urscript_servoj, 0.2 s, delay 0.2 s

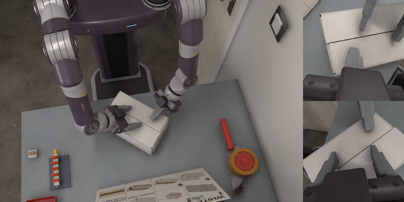R joints -7 68 8 80 -121 -58 29, 455 23 113, -26 70 -66, 94 35 1, 70. L joints 7 42 34 95 -81 -36 15, 470 106 112, 29 -55 -78, -89 -46 0, 0. Torso joints 801. Base. Camera 895 3 1205, -41 9 -91, 18 98 1
servoj([-0.1211, 1.1800, 0.1311, 1.3891, -2.1137, -1.0159, 0.5028]) # right
rq_move(64) # right
servoj([0.1163, 0.7290, 0.5891, 1.6576, -1.4161, -0.6277, 0.2640]) # left
rq_move(255) # left
set_torso([0.801])
set_base([0.000, 0.000, 0.0000])

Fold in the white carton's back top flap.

servoj([-0.1226, 1.2032, 0.1283, 1.3700, -2.1237, -1.0195, 0.5158]) # right
servoj([0.1197, 0.7260, 0.5840, 1.6627, -1.4264, -0.6214, 0.2723]) # left
set_torso([0.800])
set_base([0.000, 0.000, -0.0003])
